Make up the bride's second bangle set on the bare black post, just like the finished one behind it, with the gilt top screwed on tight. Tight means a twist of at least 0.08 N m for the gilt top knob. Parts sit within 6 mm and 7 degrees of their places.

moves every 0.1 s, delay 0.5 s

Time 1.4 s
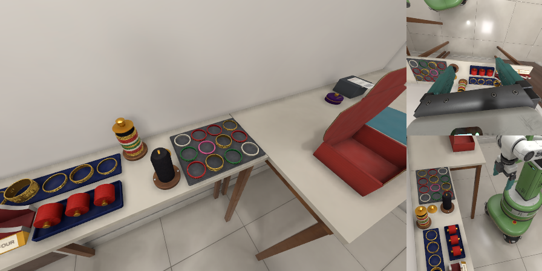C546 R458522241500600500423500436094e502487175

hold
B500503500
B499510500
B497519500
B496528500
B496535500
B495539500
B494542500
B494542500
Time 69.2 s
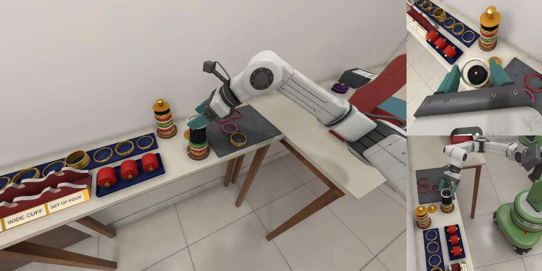C545 R492577345432571519527500596067e605567311

R500528500e499518488
R501519500e500510492
R501510500500500499511e500505496
hold
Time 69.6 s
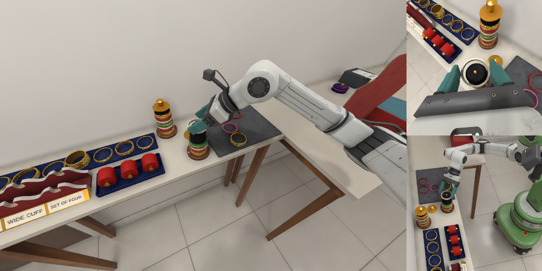C545 R492583345432570519527500596067e605571309

hold
hold
hold
hold
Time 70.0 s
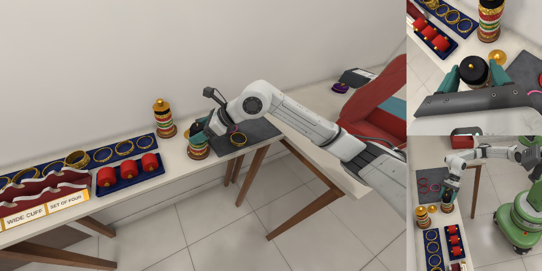C545 R492595345432570519526500596067e605579304

hold
hold
R512497496
R525495494
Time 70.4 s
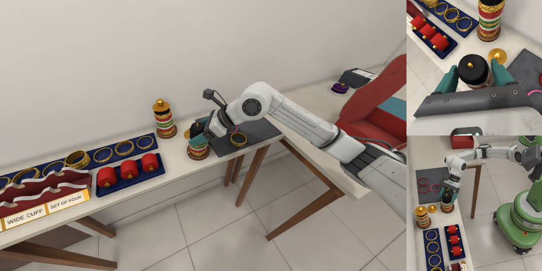C545 R492596345432571519527500596078e604579304

R536495500
R539497511499501500500
R532502528499502500500
R520506541500502500500
R513509548500502500500
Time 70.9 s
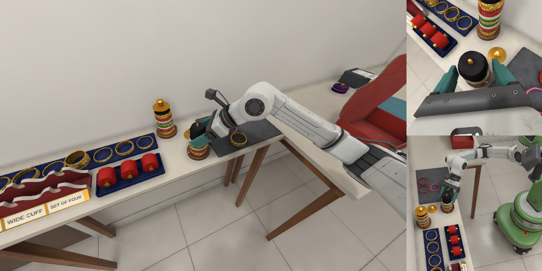C545 R496595344432571519527499596078e606579303

R512510549500502500500
R512510550500503500500
R511510550501503500500
R511509550501503500500
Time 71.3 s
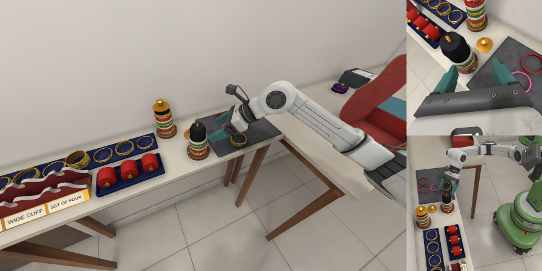C546 R510596351433571520529500596078e614579294

R511509548
R509507540500502500500
R506506530
R503502516501502500500
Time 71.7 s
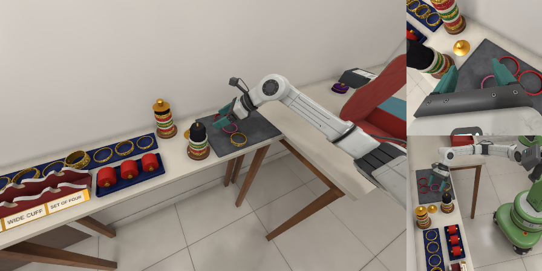C545 R514599373433571522531500595078e610576301

R501501505
hold
R500500500500500500500
hold
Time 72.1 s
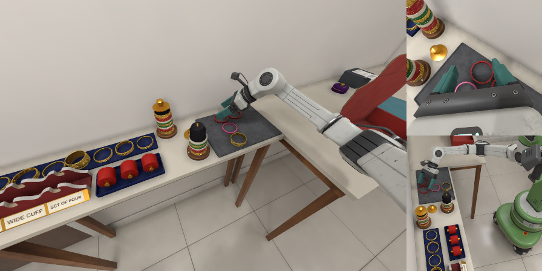C546 R519604390434571524534501594078e603574307

hold
R499514499
R498528499
R498527500
R499516500
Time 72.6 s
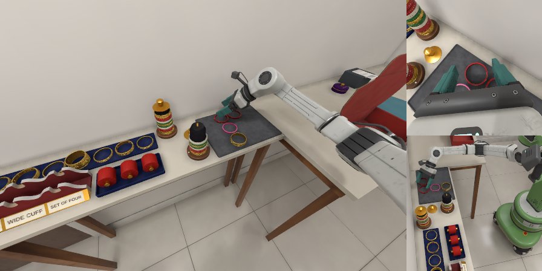C545 R519603394434571525535500594078e601572310

R500507500
hold
hold
R500499500500500500486
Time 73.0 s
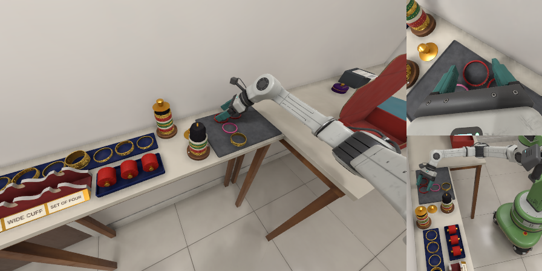C545 R519611394434571525535500594078e600575309

hold
hold
hold
hold
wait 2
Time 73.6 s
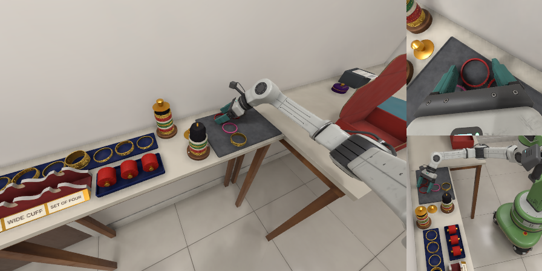C545 R518614394434571525535500594078e599577309

hold
R499485499
R498469497
R495457490
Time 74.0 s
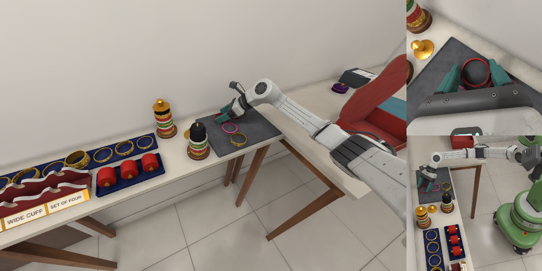C545 R518614394434571525535500594067e599577309

R490455481
R485458470e512489498
R480464463
R478468459
R477470458
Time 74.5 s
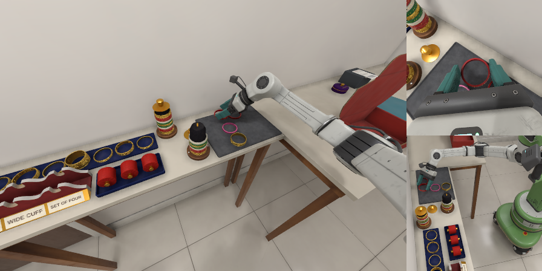C545 R518605393434571525535500594067e601574310

R476473457
R475477455
R475484453
R475492453
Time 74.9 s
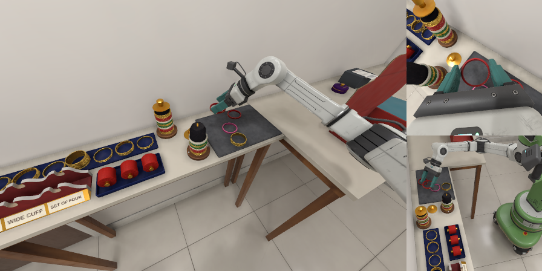C545 R511588380434571525535500594067e606569310

R478498460
R482500469
R490500482
hold
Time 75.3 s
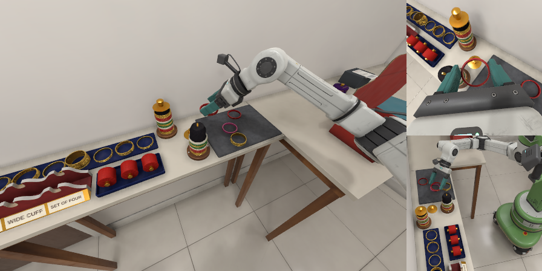C545 R501577361434571525535500594067e608564310

hold
hold
hold
hold
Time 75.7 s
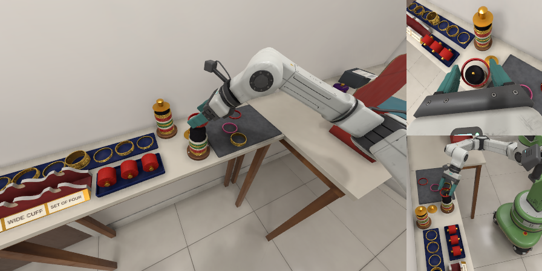C545 R492577346434571525535500594067e606563312

R500513500
R500527501
R500537501
R500538500
R500526499
R500512500500500500511
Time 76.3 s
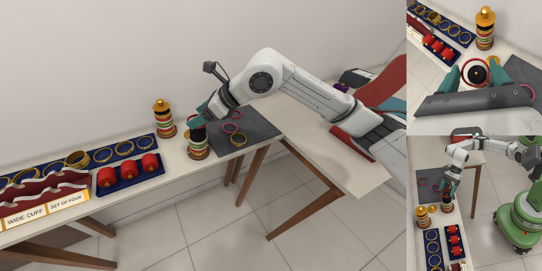C545 R492577345434571524535500594067e606563312

hold
hold
hold
hold
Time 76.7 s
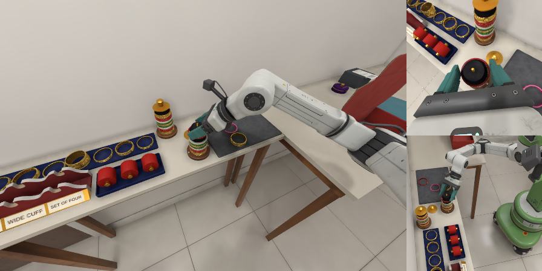C545 R492590346434571524535500594067e607572307

hold
hold
hold
R513497495
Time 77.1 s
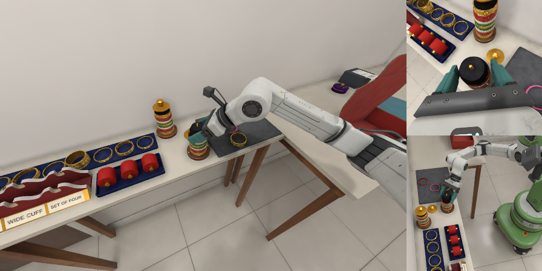C545 R492593346434571524535500594072e607573306

R527495491
R539495497499499497500e525495481
R543498508497497492500e521487489
R538503525496496488500e510476506
R530508539495495485500e497469522
R524511546495494483500
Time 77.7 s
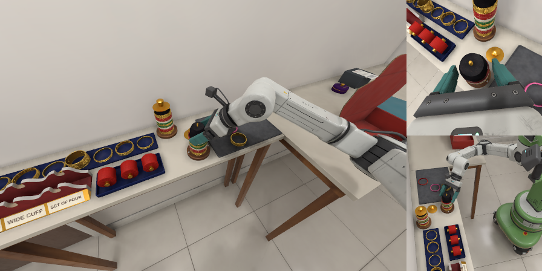C545 R496593344434571525535500594078e608573305

R523511547495494483500
R523511547496494483500
R524512547496495483500
R524511547497495483500
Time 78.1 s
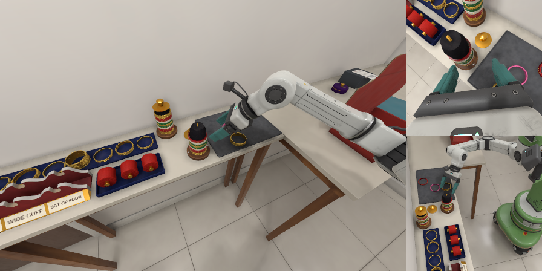C546 R512594350442579519531500595078e616569299

R523511547497495482500
R523512547498494482500
R523512546498494483500
R520510538499496486500
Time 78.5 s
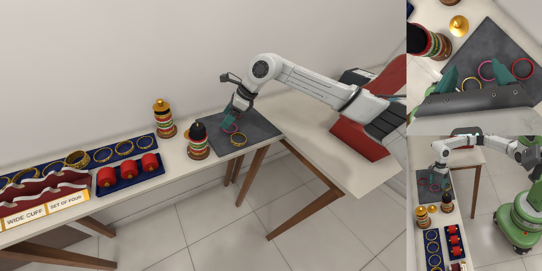C546 R522599370462592508522500598078e609556312

R515507528499497489500
R509504516500498493500
hold
hold
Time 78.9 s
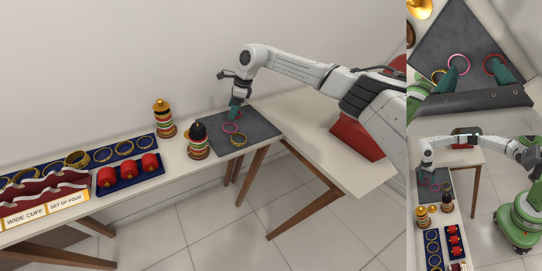C545 R532603391486599501513500599078e594544325

hold
hold
hold
R500501500
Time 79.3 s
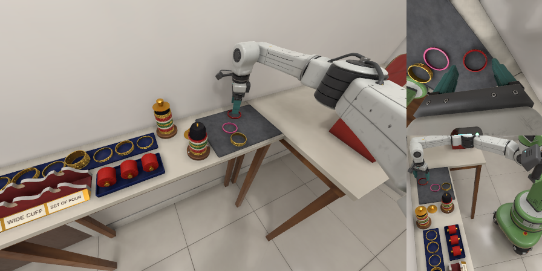C545 R537606401500600499509501600078e580540331

hold
R500501500
hold
hold
R502513500
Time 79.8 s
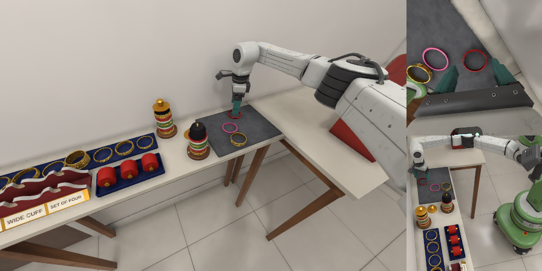C545 R537606401500600500509500600078e580540331

R504524500
R503525499
R501515500
R500507500
hold
